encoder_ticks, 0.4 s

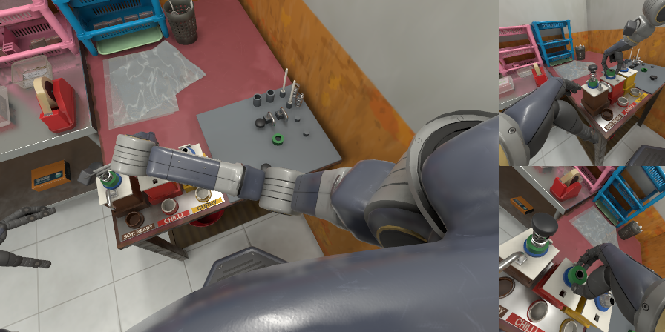R joints -26 34 -34 74 -10 -79 50, 475 130 159, -1 -1 -100, 99 15 -1, 35, tips 15 20 125, 24 70 126, 6 69 125, -10 43 56, -22 42 51. L joints 97 23 -45 80 79 -102 -50, 349 374 192, 4 -61 -79, -92 28 -26, 96, tips 15 12 123, 21 -106 124, 4 -106 125, -13 -107 122, -28 -104 102. Torso joints 699. Base. Head -22 64. Camera 90 -21 764, 41 -16 -90, -37 -93 0
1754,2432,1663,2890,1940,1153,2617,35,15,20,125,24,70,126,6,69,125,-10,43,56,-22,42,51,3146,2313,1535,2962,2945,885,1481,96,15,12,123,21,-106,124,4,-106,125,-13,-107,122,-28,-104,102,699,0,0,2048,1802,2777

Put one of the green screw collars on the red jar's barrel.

1551,2603,1778,2575,1830,911,3164,20,17,33,123,23,61,124,5,64,124,-10,43,56,-21,42,51,3145,2314,1535,2961,2946,886,1482,96,15,12,123,21,-106,124,4,-106,125,-13,-107,122,-28,-104,102,699,0,0,2048,1802,2777
